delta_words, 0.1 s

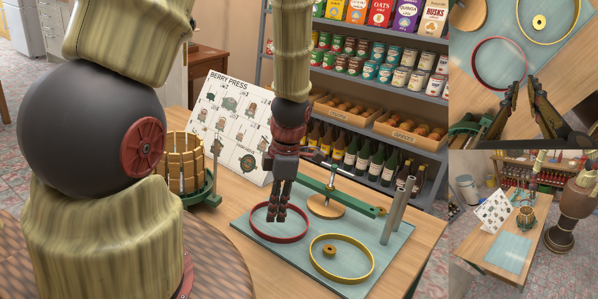R 152 572 727, -1 100 0, 4 0 -100, 19. Base. Camera 678, 2 48 88, 100 -4 0

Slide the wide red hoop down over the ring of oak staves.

R right 25 down 23 near 6 cw 3 tipright 1 B500500500
